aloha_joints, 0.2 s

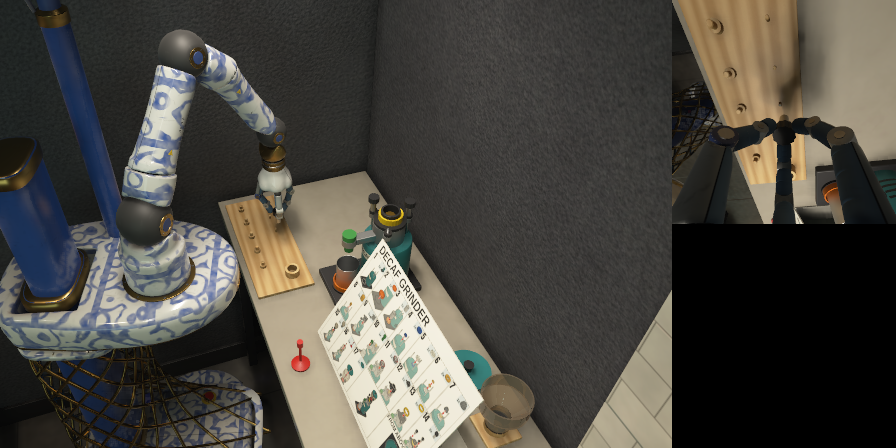R joints -66 31 -19 120 19 31 53, 317 297 896, 1 0 -100, 94 -34 1, 22, tips 0 -19 147, 16 10 147, -16 10 146. Torso joints 578. Base. Camera 376 -935 1957, 6 74 -67, 100 -6 2
[-1.146, 0.549, -0.334, 2.102, 0.327, 0.533, 0.925, 0.15, 0.000, -0.019, 0.147, 0.016, 0.010, 0.147, -0.016, 0.010, 0.146, 0.578, 0.000, 0.000, 0.000]

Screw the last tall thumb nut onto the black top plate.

[-1.063, 0.473, -0.314, 2.088, 0.237, 0.615, 0.728, 0.05, 0.000, -0.006, 0.141, 0.000, 0.000, 0.138, -0.001, 0.002, 0.138, 0.578, 0.000, 0.000, 0.000]
